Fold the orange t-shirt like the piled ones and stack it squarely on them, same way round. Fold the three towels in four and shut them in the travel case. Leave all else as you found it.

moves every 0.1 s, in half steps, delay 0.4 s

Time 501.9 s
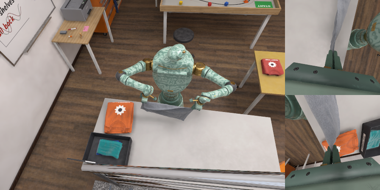C558 R471862458474597505481500402004e426811497 L577861437467594506519500598003e657829468

hold
L502498501
hold
hold
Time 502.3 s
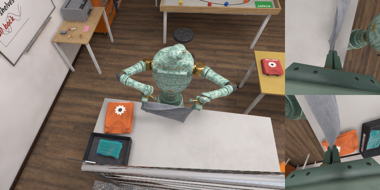C558 R471861458474597505481500402004e426811497 L577860437467594506519500598003e657829468

hold
hold
hold
hold
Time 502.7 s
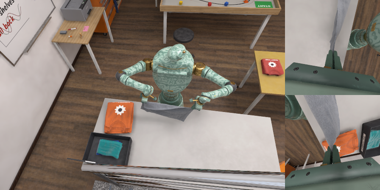C558 R471861458475597505481500402004e426811497 L577860437467594506519500598003e657829468

hold
hold
hold
hold
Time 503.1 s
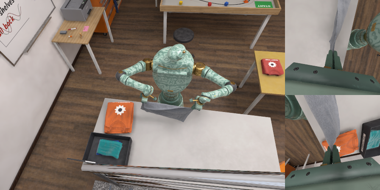C558 R471861458475597505481500402004e426811497 L577860437467594506519500598003e657829468

hold
hold
hold
hold
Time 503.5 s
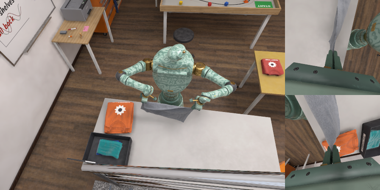C558 R471861458475597505481500402004e426811497 L577860437467594506519500598003e657829468

hold
hold
hold
hold
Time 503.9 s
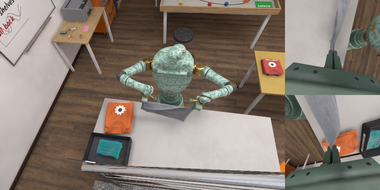C558 R471861458475597505481500402004e426811497 L577860437467594506519500598003e657829468

hold
hold
hold
hold
hold
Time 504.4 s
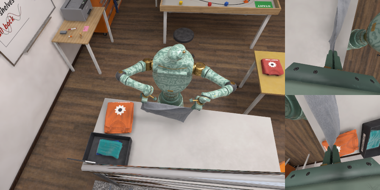C558 R471861458475597505481500402004e426811497 L577860437467594506519500598003e657829468

hold
hold
hold
hold
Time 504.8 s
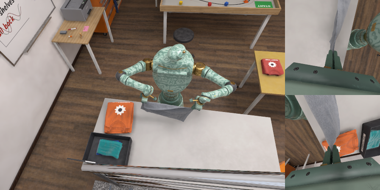C558 R471861458475597505481500402004e426811497 L577860437467594506519500598003e657829468

hold
R509528518499500494500 L504508515
R518560534497500486500 L507518529
R523576542497498483500 L509522537
R523574542497498483500 L509520537
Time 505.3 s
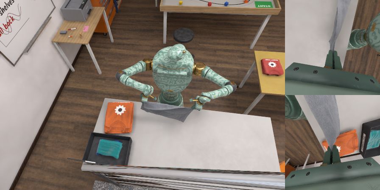C558 R471861458475597505481500402004e426811497 L577860437467594506519500598003e657829468

R523574542497500483500 L510520536
R521572536498500484500 L509522530
R513562516499500487500 L504526505
R505552496497498491500 L500532478
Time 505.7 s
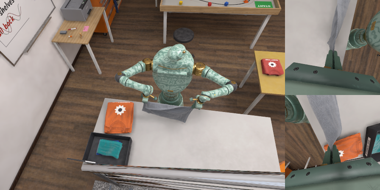C558 R474872463482598503481500402004e422820499 L579863442467594506519500598003e660831470

R501548484498498492500 L496534463
R501546484498500492500 L494536459
R501544484498500492500 L494534462
R501544484497498493500 L494534462e486510486
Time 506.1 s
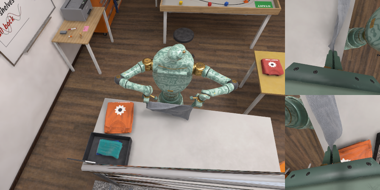C558 R478886470492600502481500402004e418832502 L580868447467594506519500598003e663833474

R498540477497498493500 L494538459
R497532472 L494542455
R495528468499500494500e505524496 L494544455
R495528468499500494500 L494542455
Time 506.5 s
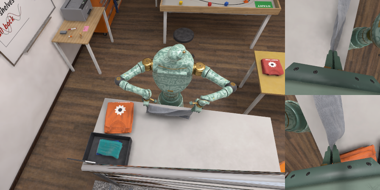C558 R479897467498600501480500402004e417838503 L579876438467594507519500598003e660837471

R495530468 L492542454
R495528468498500496500 L492542454
R497530469499498494500 L494544455
R495528468499498494500 L494544455
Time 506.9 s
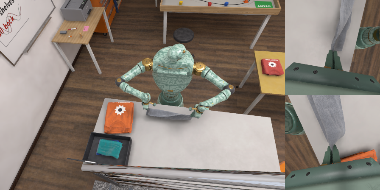C558 R478904461502600500481500402004e418843503 L577885429466594507519500598003e656840467

R495528468498500496500 L492542454
R495528468498500496500 L491544456
R495530468498500496500 L493544457
R494530469499500494500 L494544459500500500500
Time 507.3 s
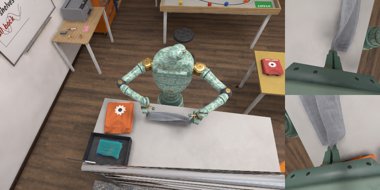C558 R477911454506600499481500402004e420847502 L576894419466594507519500598003e650845463

R494528469499498494500 L495544461
R494528469498498496500 L495546461
R495526468498500496500 L494546459
R494528469498500496500 L494546459
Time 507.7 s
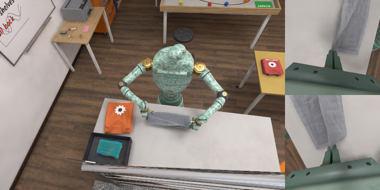C558 R476917447509600499481500402004e422850500 L574904410466594507519500598003e643850459

R492528468499500494500 L492546461
R494528469499500494500 L492544461
R494528469498500496500 L494546459
R496526471498498496500 L494542462
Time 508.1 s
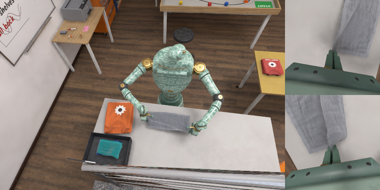C558 R475924440512599498481500402004e425854497 L573914401466594507519499598003e634855455

R496516481 L497526476
hold
hold
hold
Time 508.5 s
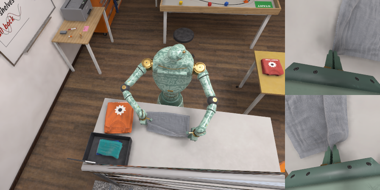C558 R474930433516599497480500402004e428857495 L571924392466594507519499598003e622859452

hold
hold
hold
R500498500498500499526
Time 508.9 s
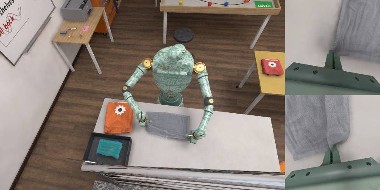C558 R473932431517599497481500402004e430858494 L571927389467594506519500598003e617861451

hold
R500498500500500500500
R498492499500500500510
R493474500
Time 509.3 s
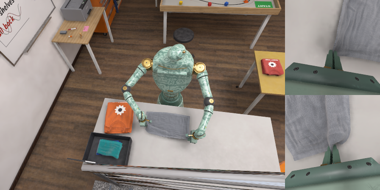C558 R473932431517599497481500402004e430859494 L571927389467594506519500598003e617860451

R486454503
R482444505
R484448506
R491468503
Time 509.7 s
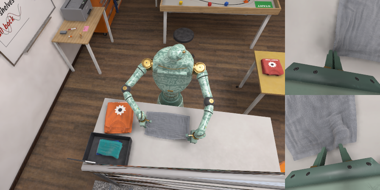C558 R473932430517598496481500402040e430858494 L571927389467594506519500598003e617860451

R496488502
hold
hold
R500508478502500504503
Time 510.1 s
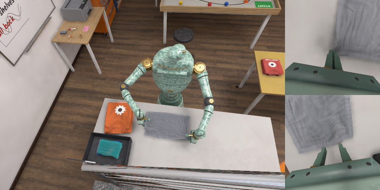C558 R470921431517598496481499402040e426853496 L571927389467594506519500598003e617860451

R501518455504500508500
R504524445506500509500
R502522446505500511500 L500500500
R500522447503500509500
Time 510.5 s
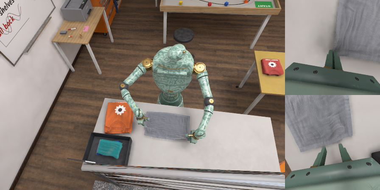C558 R469920431517598496481500402040e426852496 L571927389467594506519500598003e617860451

R500522450503500509500
R502532465
R502540479
R499544490
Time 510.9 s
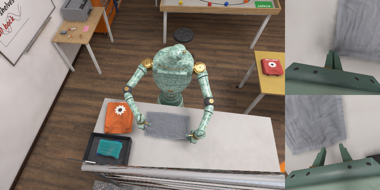C558 R469925421512599500481503402043e436853486 L571928389467594506519500598003e617860451

R500542493
R501532496
R501520498
R500514500
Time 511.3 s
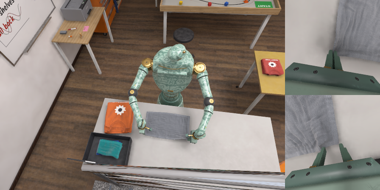C558 R470931413508600502481504402043e448856479 L571928389467594506519500598003e617860451

R502514501500500500497
R502508501500500500509
hold
R499504502
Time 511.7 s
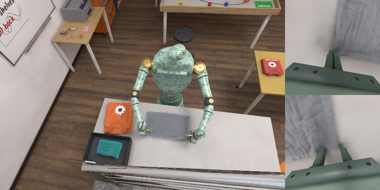C558 R469938412508600502481503402043e453859478 L571927389467594506519500598003e617860451

hold
hold
hold
R499504504500500500494
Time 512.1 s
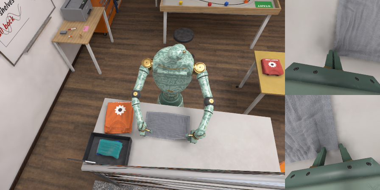C558 R470940412508600502481503402042e454860478 L571927389467594506519500598003e617860451

R500506507500500500490
R502506508500500500490
R501506510500500500492
R501506510
R501506510500500500494
R501506510
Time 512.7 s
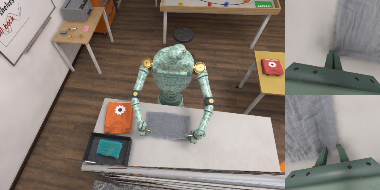C558 R470940412508600502481503402032e454860478 L571927389467594506519500598003e617860451

R501506510500500500494
R501506510
R501506510501500503496
R499506512
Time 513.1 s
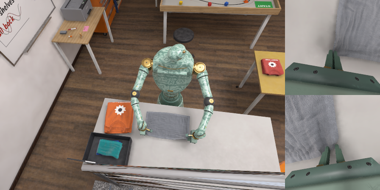C558 R470940413508600502481503402018e452860479 L571927389467594506519500598003e617860451

R501508510
R501508510
R501508513501500498500
hold
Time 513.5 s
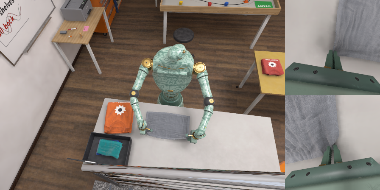C558 R470940415508600502481503402009e450860480 L571927389467594506519500598003e617860451

hold
hold
hold
hold
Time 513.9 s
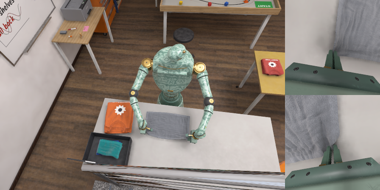C558 R471940416507600501481503402009e448860481 L571927389467594506519500598003e617860451

R499488509498500499500 L502488508
R497468515498500496500 L500476517
R496454514496500495500 L503470521
R497450512496500495495 L503470524e537484506
R497450512496500495500 L503472521e534482506
R497452515496500492500 L503474524
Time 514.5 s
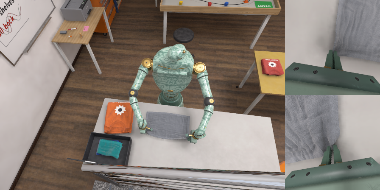C558 R471939417508600501481503402008e446860482 L571927390467594506519500598003e618860451

R499460523494500494500 L504474534497502501500
R501468534491500496500 L506476545492502502500
R504472541489500498500 L509478552492500502500
R503472543491500496500 L508478553492500502500
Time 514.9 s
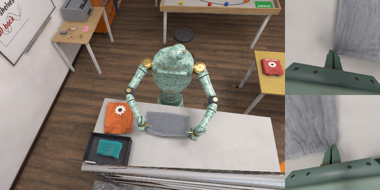C558 R470929419512599498481500402005e438855486 L571921394467594506519501598003e626857453

R502474540491500496500 L506478552492502502500
R502474540491498496500e465500541 L506478552491502503500
R504474541489498498500 L506476552491500503500
R503476543489500498500 L508480553492500502500
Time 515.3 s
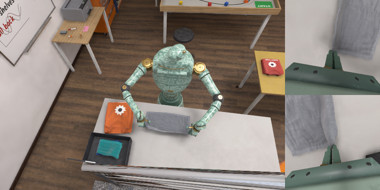C558 R470922426515599492481495402005e428852493 L572916402466594502519505598003e638856457

R505492547488500497500 L508498553489502502500
R505512549485498497500 L508520556486502503500
R506522552483498496500 L509528559486500503500
R508522553483498496500 L510530560484500502500
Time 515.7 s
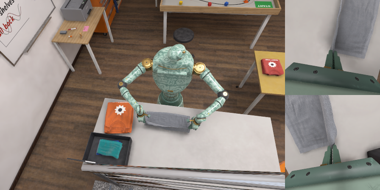C558 R471916434517597485481488403005e421852502 L574911413464593495519512597003e649854464

R508520553483498496500 L509528559483500503500
R506522552482498498500 L508530556483500503500
R505530549481496497500 L509536552483500503500
R506538545482496495500 L508544549483500503500
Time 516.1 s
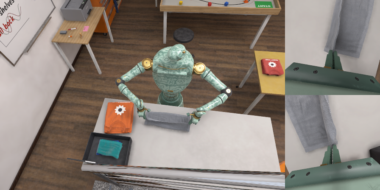C558 R472917444519595475481479404004e415853513 L576913425463592487519521596003e657854472

R505540542482496495500 L506546548483500503500
R504540541482496495500 L506544545483502503500
R504534534485498497500 L504538537486502503500
R503528524491500499500 L504532527490500501500
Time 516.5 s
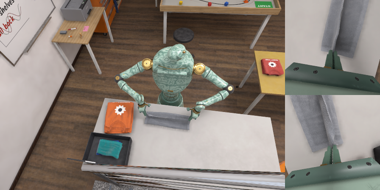C558 R473922454521591465482469407004e411855524 L577919436461589478518531593003e664856480

R503522514494500501500e505520518 L503524517493500500500
R503518507494498501500e509532526 L502518511
R506514506494498501500e517552543 L503514509497500501500
R499512509e523560556 L502512508497500501500
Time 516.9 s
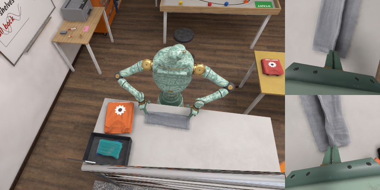C558 R474931463526585454483457411004e409858534 L579930446458585467518543589003e667860487

R493508507497502501500e517540543 L501508506497500501500
R495504504
R498500499499502502500
hold
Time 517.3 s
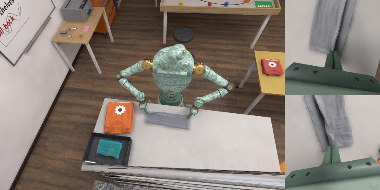C558 R475935465526583451484454413004e411864539 L579934449458584464517546587003e667861490

hold
hold
hold
hold
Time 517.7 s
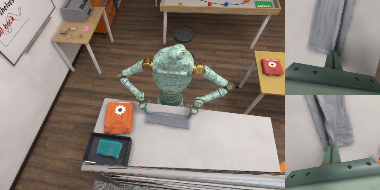C558 R474936466525583450483453413004e413869545 L579935450458583464517547587003e667862490

hold
R502500508502498497500 L502502504
R503502514506496492500 L504502508
R502502518507494490500 L505502511
R500502517507496490521 L505502511498498499523
R502498511504498493500 L503500507
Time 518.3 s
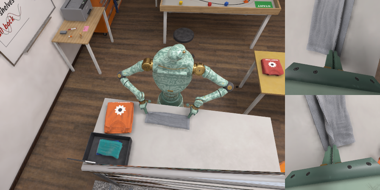C558 R475936466525583450483453413004e414870545 L579935450458583464517547587003e667862490

R501494506 L502496504500500500500
hold
R499494502 L502496501
R495478504506500502500 L511478505506500499500
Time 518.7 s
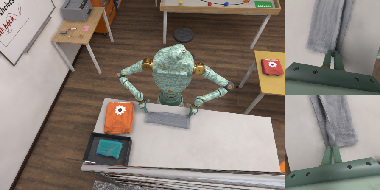C558 R475937470532583455482459411022e412867546 L580936452458583463517547587024e668862491

R492460509512502501500 L522460507511500498500
R491450511514502500500 L527450511514500497500
R492452509516504501529 L525450510514498497515
R506466499515514503500 L528450497518492498500
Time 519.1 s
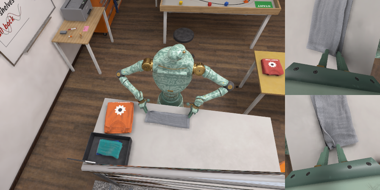C558 R475935470533584456482460410025e412866546 L581935452458583464517546587026e668861492

R522480488515524503500 L531448487522486496500
R532488481516530501500 L532448481523482494500
R533490479516532501500 L531448480523480494500
R532490481515532503500 L531450480524480497500
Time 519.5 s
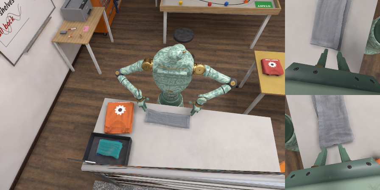C558 R473925472531588464480469407052e409860545 L586925454460587472517537591041e672852493

R531488482515532503500 L532448481524480497500
R533488483515532503500 L531448482525480495500
R532490481516534501500 L531448482525482495500
R532490481516532501500e534512431 L529450481523482494500
